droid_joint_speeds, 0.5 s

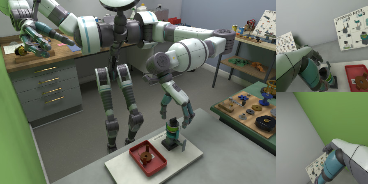R joints 56 140 -25 135 -55 -13 -109, 595 -349 518, 57 73 -38, 82 -54 19, 119, tips 21 -14 152, 30 130 154, 6 130 155. L joints 124 34 -92 116 55 -99 118, 724 48 174, 10 -11 -99, -81 -59 -1, 75, tips 21 -13 153, 33 -111 155, 9 -105 154. Torso joints 379. Base. Camera 1271 -335 735, -78 31 -54, 37 93 0

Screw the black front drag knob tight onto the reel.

[0.01, 0.00, 0.00, 0.00, 0.00, 0.01, 0.00, 0.00, 0.000, 0.000, 0.000, 0.000, 0.000, 0.000, 0.000, 0.000, 0.000, 0.07, -0.07, -0.04, -0.11, 0.14, -0.04, -0.26, 0.64, 0.000, -0.017, 0.000, 0.001, 0.036, 0.000, 0.000, 0.023, 0.000, -0.003, 0.000, 0.000, 0.000]
